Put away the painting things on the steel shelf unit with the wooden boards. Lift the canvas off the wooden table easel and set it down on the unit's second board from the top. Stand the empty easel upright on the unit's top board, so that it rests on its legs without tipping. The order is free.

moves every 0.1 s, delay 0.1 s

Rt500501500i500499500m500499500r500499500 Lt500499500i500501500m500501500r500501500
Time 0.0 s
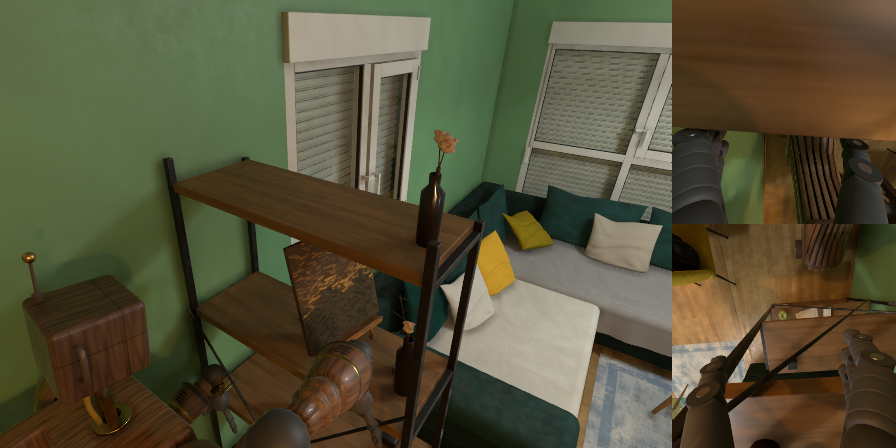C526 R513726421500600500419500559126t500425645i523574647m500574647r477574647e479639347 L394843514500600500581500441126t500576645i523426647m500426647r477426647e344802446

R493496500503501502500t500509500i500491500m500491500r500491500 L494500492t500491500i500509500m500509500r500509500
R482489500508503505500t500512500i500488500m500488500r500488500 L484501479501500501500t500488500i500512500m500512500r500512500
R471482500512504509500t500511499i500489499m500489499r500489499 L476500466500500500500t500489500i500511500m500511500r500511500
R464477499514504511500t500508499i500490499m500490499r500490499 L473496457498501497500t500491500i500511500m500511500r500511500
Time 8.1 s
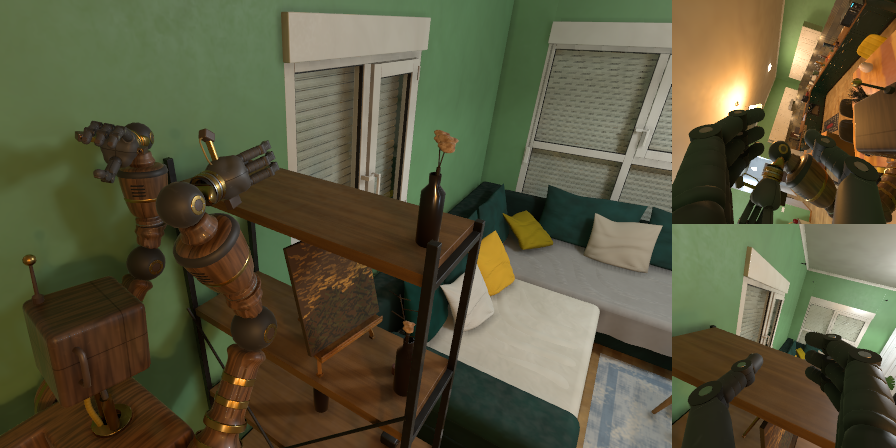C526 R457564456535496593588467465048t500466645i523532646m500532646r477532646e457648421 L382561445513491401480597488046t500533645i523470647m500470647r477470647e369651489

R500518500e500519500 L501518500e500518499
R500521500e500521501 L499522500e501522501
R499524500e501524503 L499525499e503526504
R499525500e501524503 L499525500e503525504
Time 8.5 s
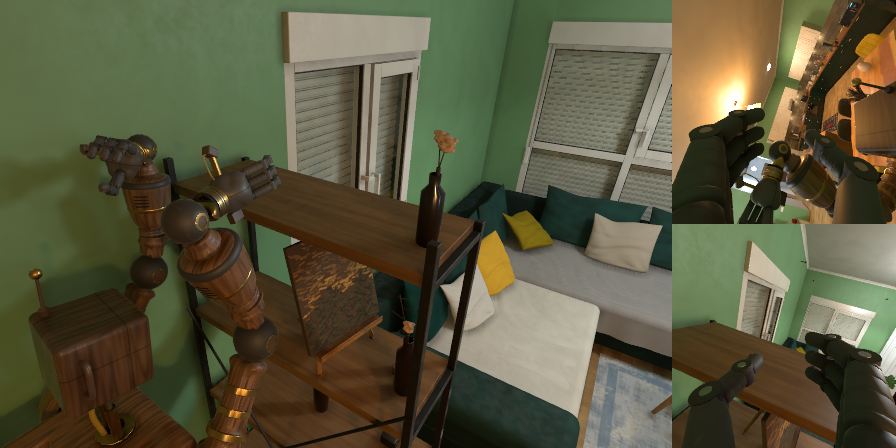C526 R458573456535496593588467465048t500466645i523532646m500532646r477532646e457656421 L383569445513491401480597488046t500533645i523470647m500470647r477470647e370659490

R500523500e501523502 L500522500e501523502
R501520499e500520500 L500520500e500520500
R500519498e500520500 L500519499e500519499
R499520498e500520500 L499520498e500520500
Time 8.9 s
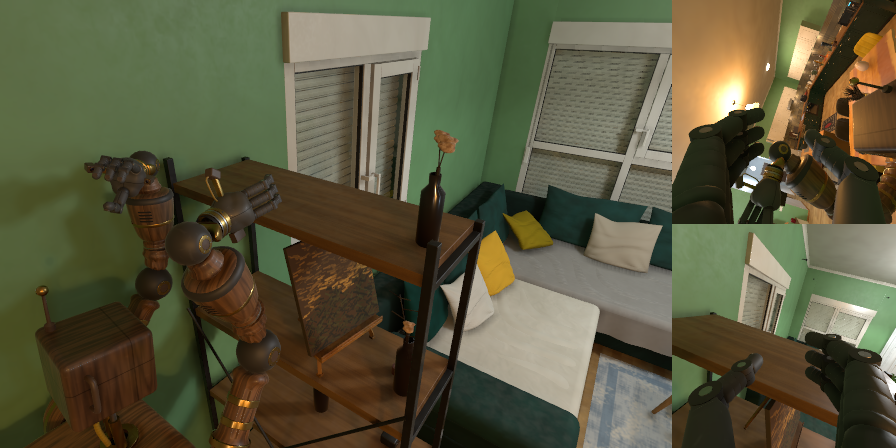C526 R458583456535496593588467465048t500466645i523532646m500532646r477532646e458666422 L383579445513491401480597488046t500533645i523470647m500470647r477470647e371670491

R499521499e500521501 L499521499e500521500
R500519500e499520499 L500520500e499519499
R500520501e499520499 L500520501e499520499
R500521500e500521501 L500521499e500521500
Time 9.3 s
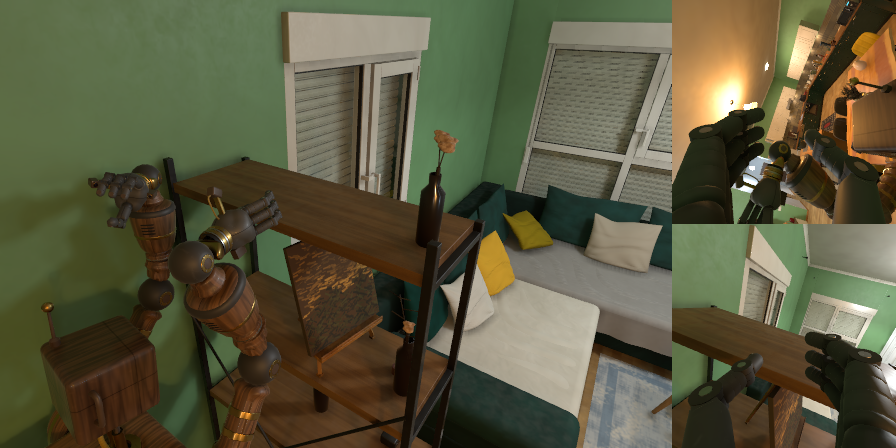C526 R458592455535496593588467465048t500466645i523532646m500532646r477532646e458675422 L383589445513491401480597488046t500533645i523470647m500470647r477470647e371679491

R500520499e500521501 L500520499e500520500
R500519499e500520500 L500519499e500519499
R499519499e499519499 L499519499e499519499
R499520500e500521500 L499520500e500520500
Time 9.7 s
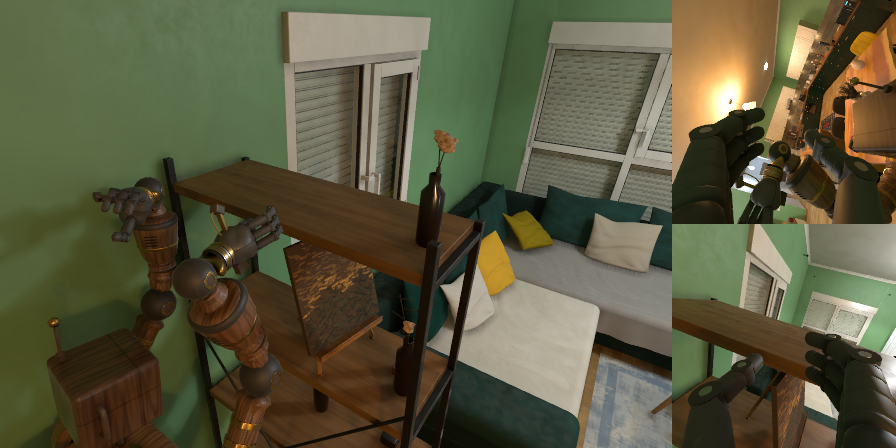C526 R458601455535496593588467465048t500466645i523532646m500532646r477532646e458684422 L383598445513491401480597488046t500533645i523470647m500470647r477470647e371688491

R500520500e500520500 L500520500e500520500
R500519500e500520500 L500520500e500519499
R500520500e500521500 L500520500e500520500
R500520499e500520500 L500520499e500520500
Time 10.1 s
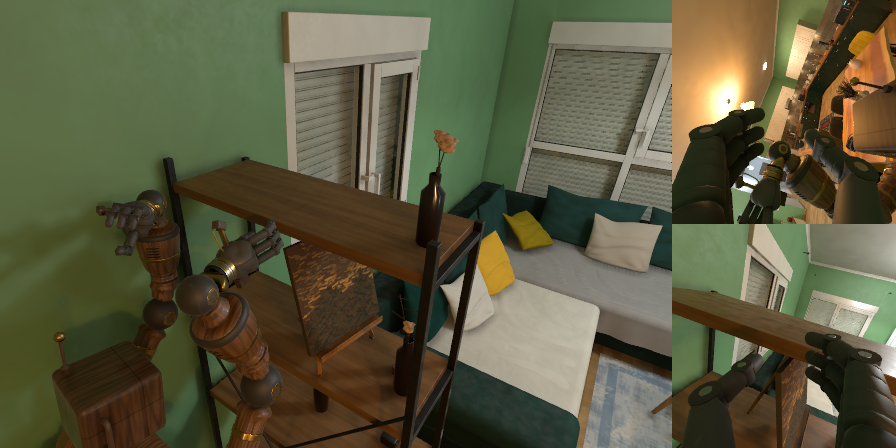C526 R458610456535496593588467465048t500466645i523532646m500532646r477532646e458693422 L383607445513491401480597488046t500533645i523470647m500470647r477470647e371697491

R500521499e500521501 L499520499e500521500
R499519499e500520500 L499519499e499519499
R500519500e499520500 L500520500e500519499
R499520500e500520500 L500520500e500520500
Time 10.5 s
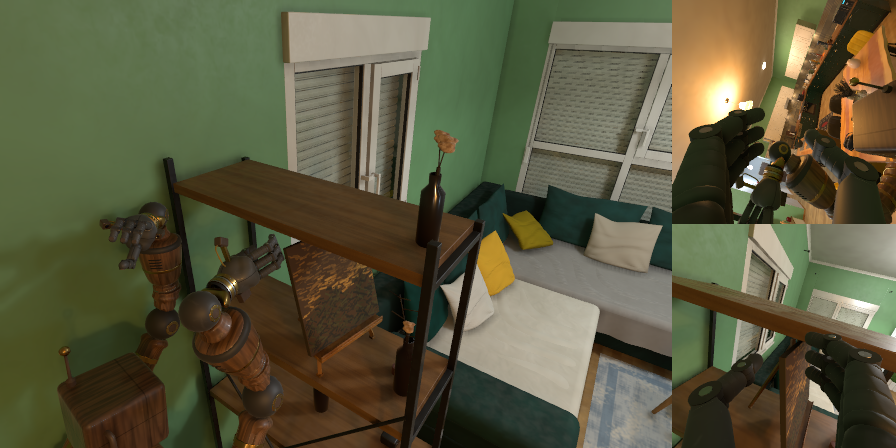C526 R458619455535496593588467465048t500466645i523532646m500532646r477532646e458702422 L383616445513491401480597488046t500533645i523470647m500470647r477470647e370706491

R500520500e500520500 L500520500e500520500
R500519500e500520500 L500519499e500519499
R500520499e500520500 L500520499e500520500
R500520499e500520500 L499520499e500520500
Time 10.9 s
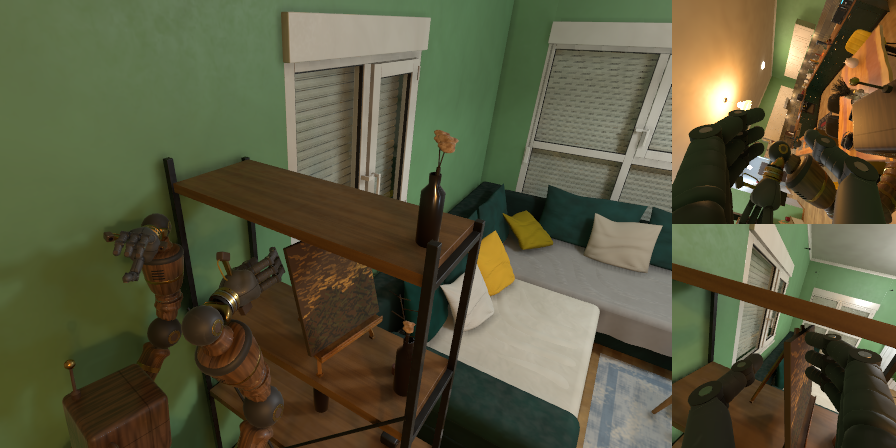C526 R458628456535496593588467465048t500466645i523532646m500532646r477532646e458711422 L383624445513491401480597488046t500533645i523470647m500470647r477470647e370715491

R500520499e500520500 L499520500e500520500
R500519500e500520500 L500520500e500520499
R499520500e500520500 L500520500e500520499
R499519500e499520499 L500519500e499519498
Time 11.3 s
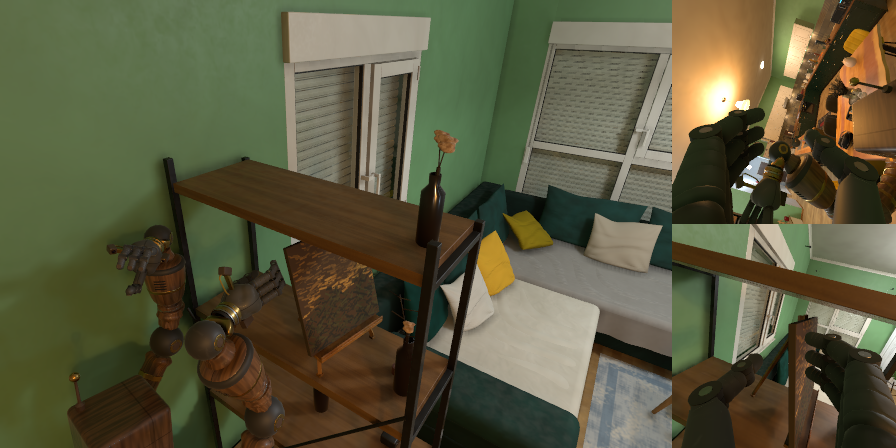C526 R458637456535496593588467465048t500466645i523532646m500532646r477532646e458720422 L383634445513491401480597488046t500533645i523470647m500470647r477470647e370724491

R500516499e498518497 L499516499e497515495
R500512499e498514496 L499513499e496511494
R500509499e499510498 L500509499e498508497
R499505499e500506500 L500505499e500505500
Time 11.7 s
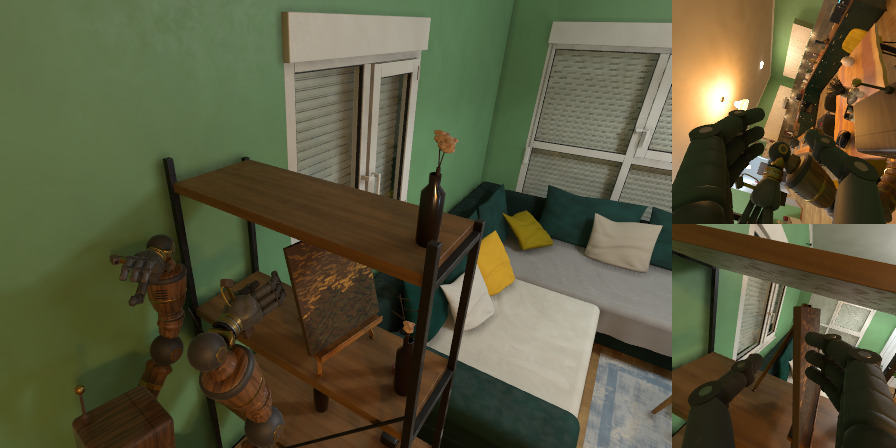C526 R458644456535496593588467465048t500466645i523532646m500532646r477532646e457728420 L383641445513491401480597488046t500533645i523470647m500470647r477470647e369731489

hold
hold
hold
R506500508
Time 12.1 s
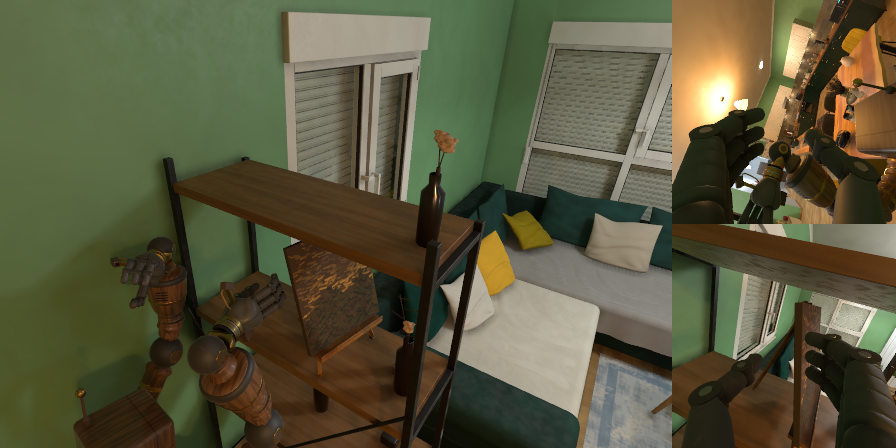C526 R458645455535496593588467465048t500466645i523532646m500532646r477532646e457729420 L383642445513491401480597488046t500533645i523470647m500470647r477470647e369732489

R512499517500501500500
R517500522501504500500
R519500523502507499500
R520500523503509499500
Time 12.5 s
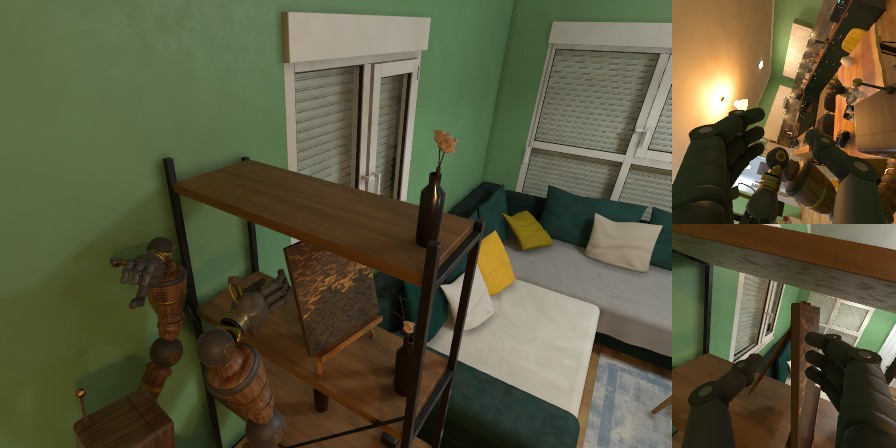C526 R462645461538495593587467463048t500466645i523532646m500532646r477532646e457731422 L383642445513491401480597488046t500533645i523470647m500470647r477470647e369732489

R521500523504511499500
R521500523505511499500
R521501523504511499500t500504500i500496500m500496500r500496500
R519501521504510499500t500505500i500495500m500495500r500495500
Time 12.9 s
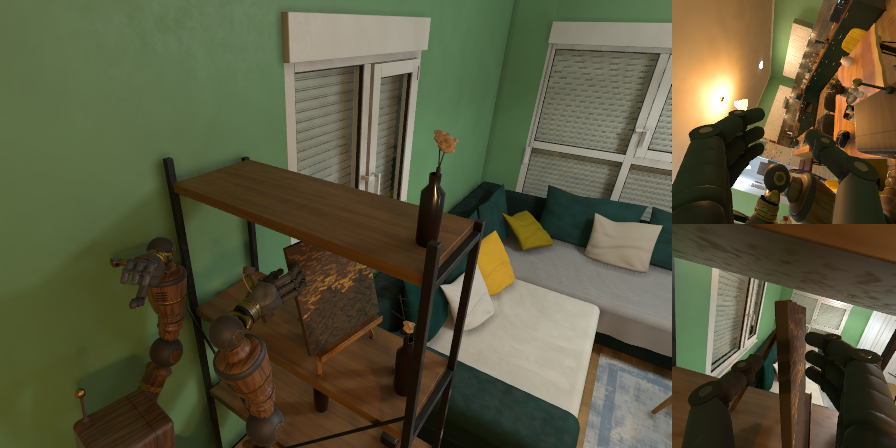C526 R472645472551490585580468449048t500466645i523532646m500532646r477532646e456735428 L383642445513491401480597488046t500533645i523470647m500470647r477470647e369732489

R517500518503509499500
R515500515503508499500t500505500i500495500m500495500r500495500
R512500512503507499500t500505500i500496500m500496500r500496500
R509500510502505499500t500505500i500496500m500496500r500496500
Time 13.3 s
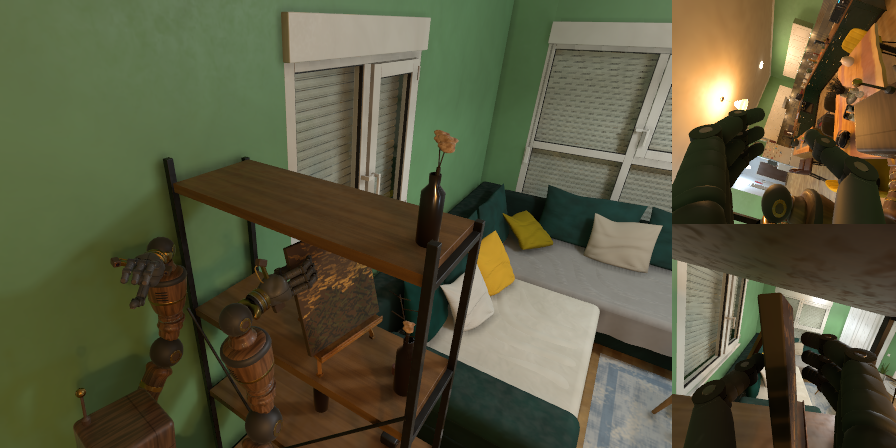C526 R480645480562486577571470437039t500471645i523527646m500527646r477527646e454739431 L383642445513491401480597488046t500533645i523470647m500470647r477470647e369732489

R507500508501503499500t500505500i500496500m500496500r500496500
R504500504501502500500t500504500i500496500m500496500r500496500
Rt500504500i500496500m500496500r500496500
Rt500504500i500496500m500496500r500496500
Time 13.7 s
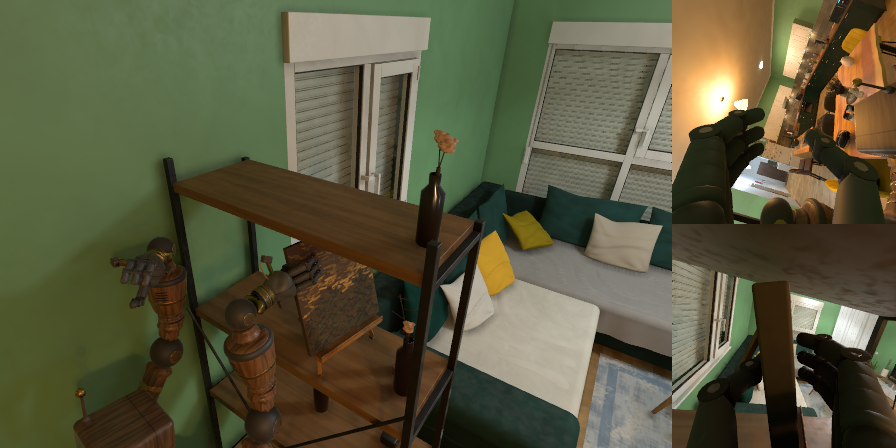C526 R483646484566484573567471432028t500476645i523522646m500522646r477522646e454740433 L383642445513491401480597488046t500533645i523470647m500470647r477470647e369732489

Rt500504500i500496500m500496500r500496500
Rt500504500i500496500m500496500r500496500
Rt500504500i500496500m500496500r500496500
Rt500504500i500496500m500496500r500496500
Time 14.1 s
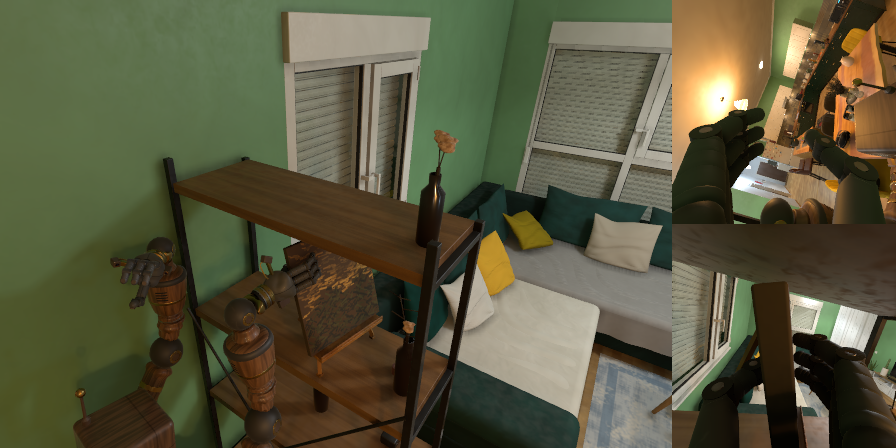C526 R483645484566483573567471432019t500480645i523518646m500518646r477518646e454740433 L383642445513491401480597488046t500533645i523470647m500470647r477470647e369732489

Rt500504500i500496500m500496500r500496500
Rt500504500i500495500m500495500r500501500
R500499500t500501500i500500499m500499500r500499500
R500497500t500511496i500495498m500495498r500494498
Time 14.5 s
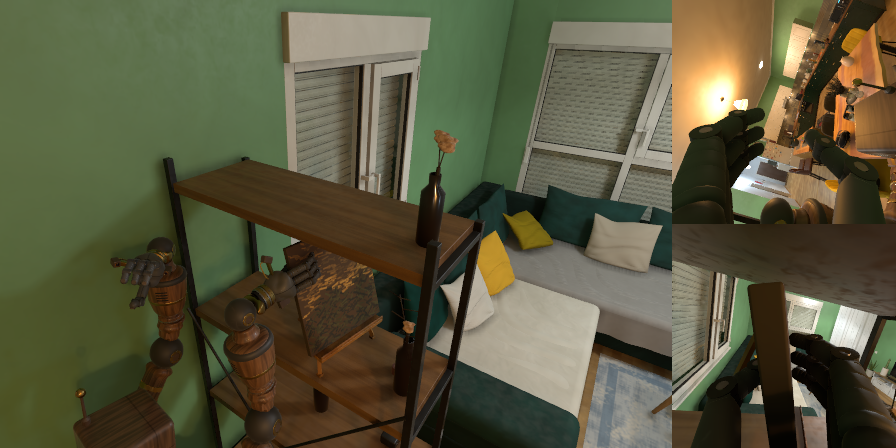C526 R483645484566484573567471432013t500484645i523514647m500514647r477516647e454740433 L383642445513491401480597488046t500533645i523470647m500470647r477470647e369732489

R499495500t500521489i500490495m500489495r500488495
R499493499t500528484i500485494m500485493r500485494
R500491498
R500490497t500525486i500486495m500485494r500486495
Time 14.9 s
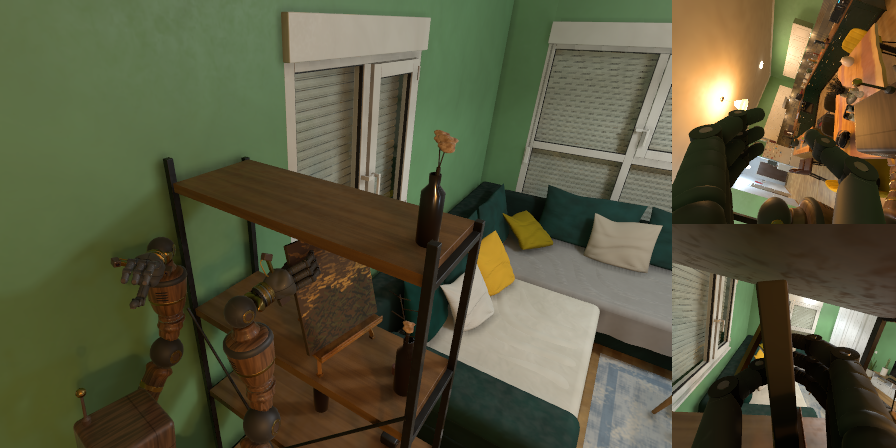C526 R483643484567484573567471432007t500488643i523513645m500513646r477513645e453738431 L383642445513491401480597488046t500533645i523470647m500470647r477470647e369732489

R501490497
R502492497i500485494
R502494497
R501496498
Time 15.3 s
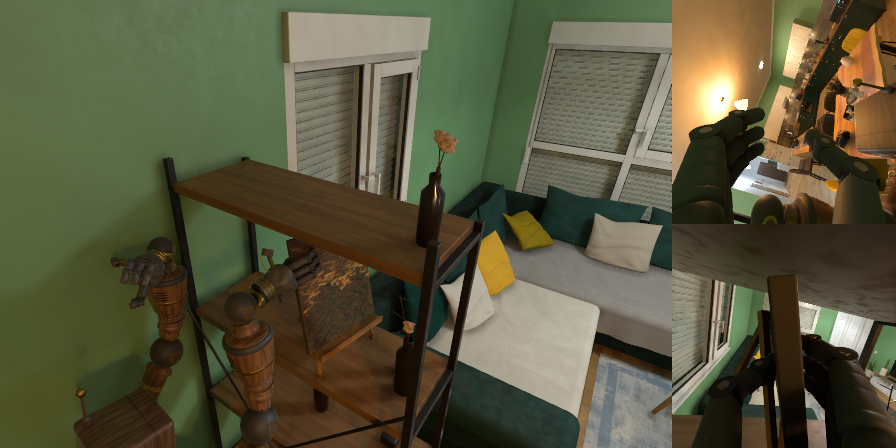C526 R484640483567484573567471432007t500488643i523513646m500512646r477512645e452734428 L383642445513491401480597488046t500533645i523470647m500470647r477470647e369732489

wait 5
R499499499
hold
hold
R494496491
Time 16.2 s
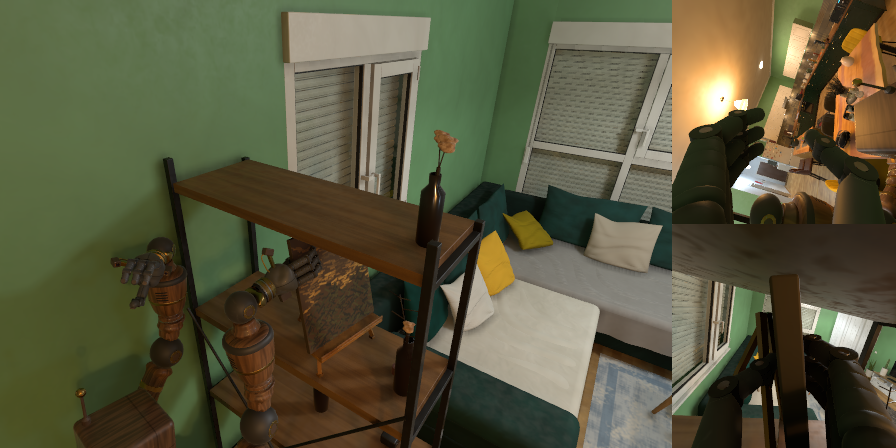C526 R484639482567484573567471432007t500488643i523513646m500512646r477512646e452733427 L383642445513491401480597488046t500533645i523470647m500470647r477470647e369732489

R489494483
R490495478498501496500
R494500475495503493500
R499506469495502491500t500523487i500484492
